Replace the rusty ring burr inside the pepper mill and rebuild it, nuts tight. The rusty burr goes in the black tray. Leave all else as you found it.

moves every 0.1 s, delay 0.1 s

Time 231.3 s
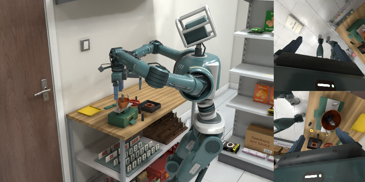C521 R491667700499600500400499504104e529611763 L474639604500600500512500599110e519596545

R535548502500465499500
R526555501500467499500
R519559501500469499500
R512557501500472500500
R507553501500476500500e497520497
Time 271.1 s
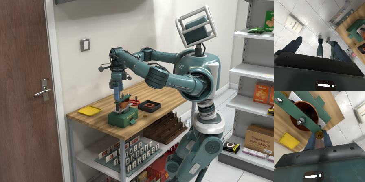C521 R466680685500600500544500410025e514619742 L474639604500600500512500599110e519596545

R499500500
R499502500
R499504500500504501500
R499505500500522500500
R499505500500542500500
R499505500500553500500
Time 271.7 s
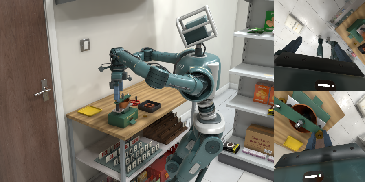C521 R466680685500600499524500403025e514619742 L474639604499600500512500599110e519596545

R499505500500555500500e501497501
R499505500500555500500
R499505501500556500500
R499505501500555500500
R499505501500555500500
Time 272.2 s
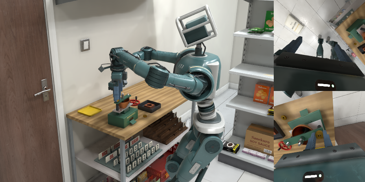C521 R466680685500600499433499426025e514618742 L474639604499600500512500599110e519596545

R500505501500555500500
R500505501500556500500e499497498
R500505501500556500500
R500505501500556500500
R500505501500555500500
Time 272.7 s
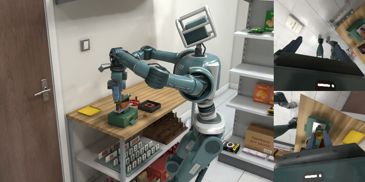C521 R466680685500600499401500516025e514617742 L474639604500600500511500599110e519596545

R500505501500556500500
R501505501500556500500
R501505501500555500500
R501505501500555500500e499496498
R501505501500555500500
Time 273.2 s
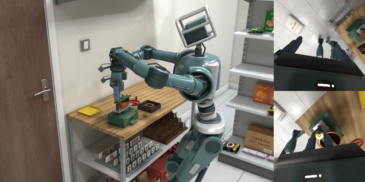C521 R465680685499600499459500591025e514616741 L474639604500600500512500599110e519596545

R501505501500555500500
R501505501500556499500
R501505501500555499500
R501505500500555500500
R501505500500555500500
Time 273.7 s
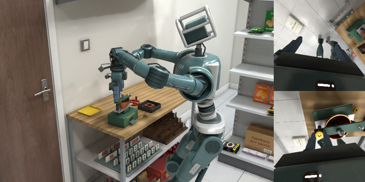C521 R465680685499600500554501584025e514614741 L474639604499600500512500599110e519596545

R501505500500556500500e500497499
R501505500499555500500e500495499
R501505500499555500500
R500505500500555500500
R500505500500551500500
